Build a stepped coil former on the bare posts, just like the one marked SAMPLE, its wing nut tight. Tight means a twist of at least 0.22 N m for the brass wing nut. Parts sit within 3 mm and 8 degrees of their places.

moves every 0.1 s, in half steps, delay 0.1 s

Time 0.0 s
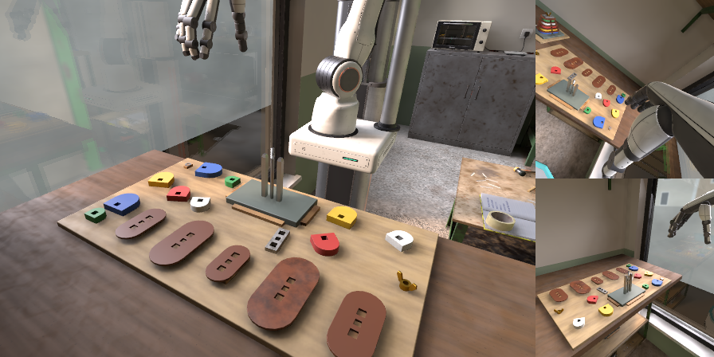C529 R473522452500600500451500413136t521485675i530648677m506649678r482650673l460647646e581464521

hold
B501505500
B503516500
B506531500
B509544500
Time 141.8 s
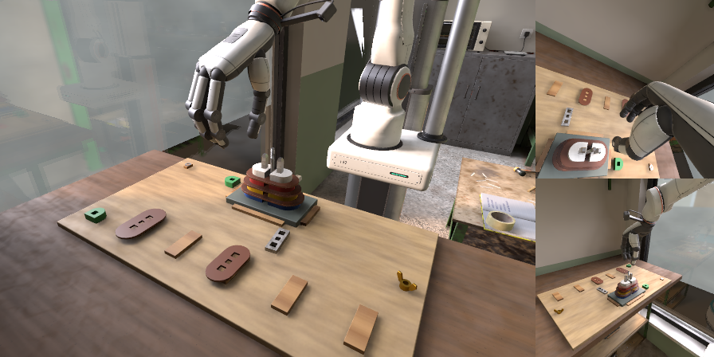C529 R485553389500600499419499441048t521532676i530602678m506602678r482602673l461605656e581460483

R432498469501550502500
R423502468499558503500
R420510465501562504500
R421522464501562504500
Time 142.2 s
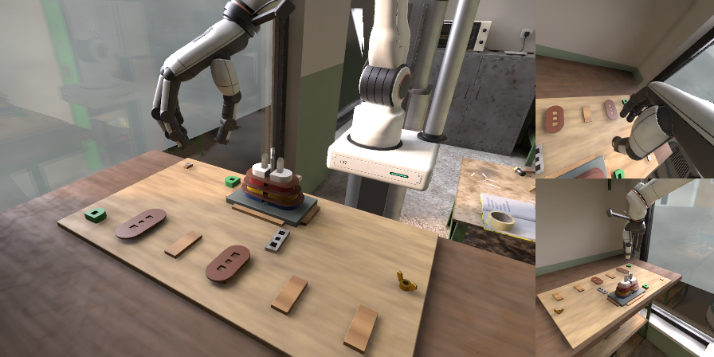C529 R467553381500600500401499484049t521532676i530602678m506602678r482602673l461605656e566464466

R425544467501558504500
R425564469501556502500
R432574471501552502500
R440576474501548504500
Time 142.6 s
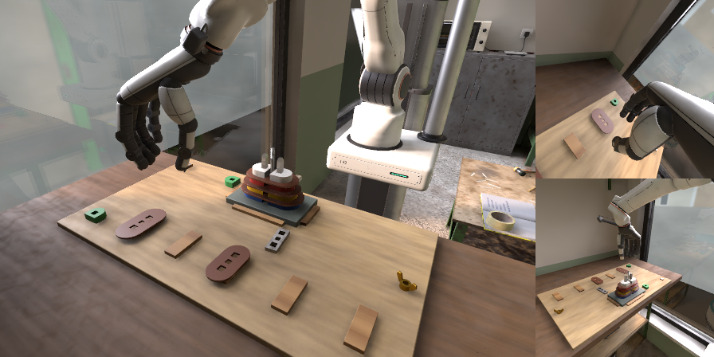C529 R453563375500600500403500522049t521532676i530602678m506602678r482602673l461605656e554473451

R448576478501542504500
R459574484501532502500
R475562491501520502500
R490538496
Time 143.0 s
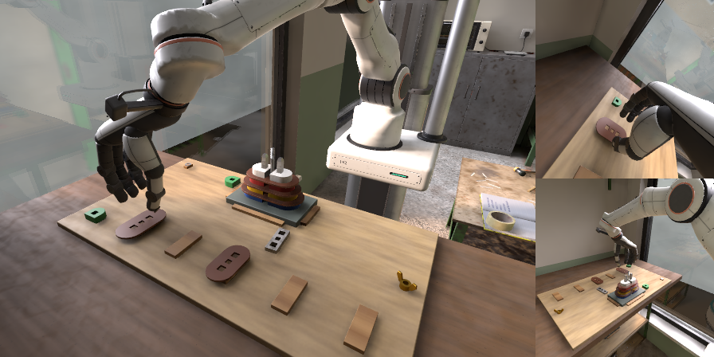C529 R442579370499600501413499549049t521532676i530602678m506602678r482602673l461605656e540491435

R499514498
R501502502498500501500
hold
hold
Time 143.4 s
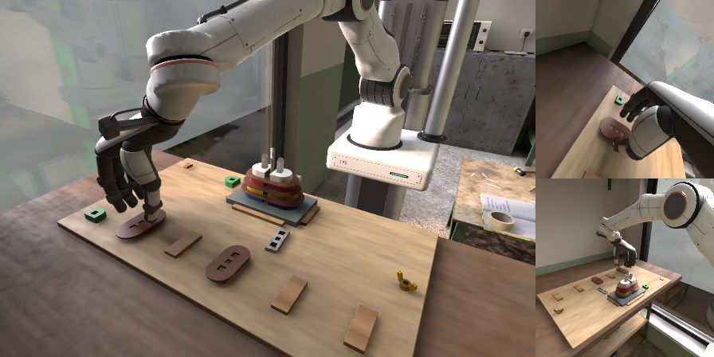C529 R441582370499600501414498551049t521532676i530602678m506602678r482602673l461605656e538494433

hold
R502502499
R502508499
R502510499501498502500
R500508500
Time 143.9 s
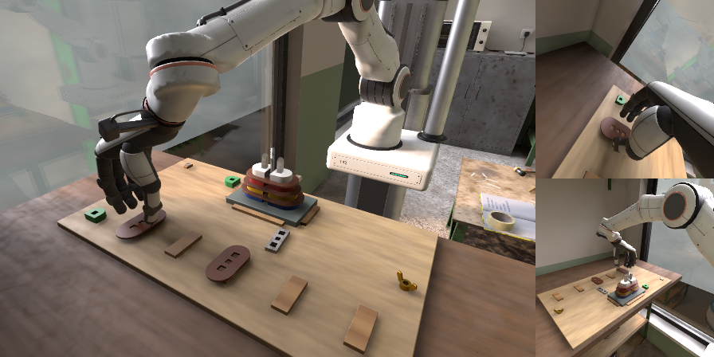C529 R441583369498600501414498551049t521532676i530602678m506602678r482602673l461605656e538495433

R501508502
R501508502
R501506502
R501502502
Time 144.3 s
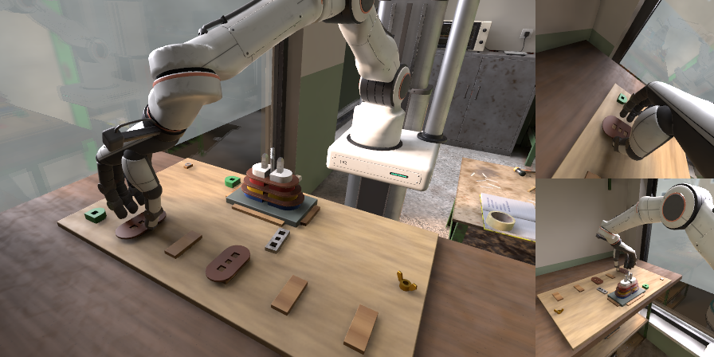C529 R441586369498600501414498550049t521532676i530602678m506602678r482602673l461605656e538495432

R503500501
hold
hold
R501498502
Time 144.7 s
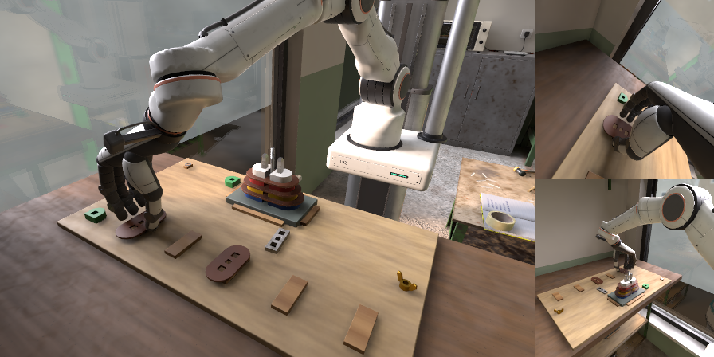C529 R441586369498600501414498550049t521532676i530602678m506602678r482602673l461605656e538495432

Rt500503500i500498500m500497500r500497500l500499499
Rt500505500i500496500m500495500r500495500l500497499
Rm500495500r500495500l500496500
Rt500504500i500496500m500495500r500495500l500495500
Rt500503500i500496500m500495500r500495500l500495500
Rt500503500i500496500m500495500r500495500l500495500
